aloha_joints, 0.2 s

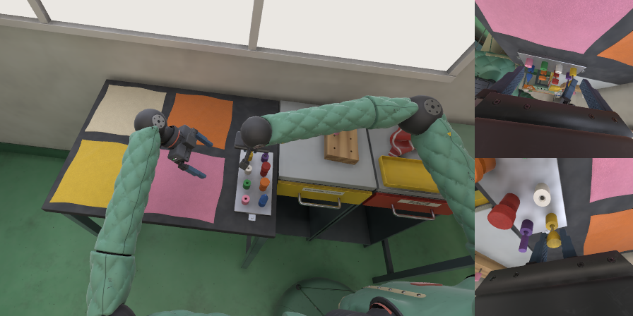R joints 105 -8 -91 86 -94 95 -70, 671 352 925, 32 -11 -94, 31 95 0, 25. L joints 95 81 -83 99 138 -98 -81, 631 516 963, -22 -67 -70, 95 -31 0, 110. Torso joints 451. Base. Camera 196 549 1709, 49 -16 -86, -19 -98 7
[1.660, 1.408, -1.448, 1.727, 2.408, -1.707, -1.422, 1.00, 1.834, -0.133, -1.596, 1.495, -1.638, 1.650, -1.216, 0.22, 0.451, 0.000, 0.000, 0.000]

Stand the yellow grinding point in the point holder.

[1.660, 1.408, -1.448, 1.727, 2.408, -1.707, -1.422, 1.00, 1.828, -0.134, -1.600, 1.496, -1.643, 1.645, -1.213, 0.18, 0.451, 0.000, 0.000, 0.000]
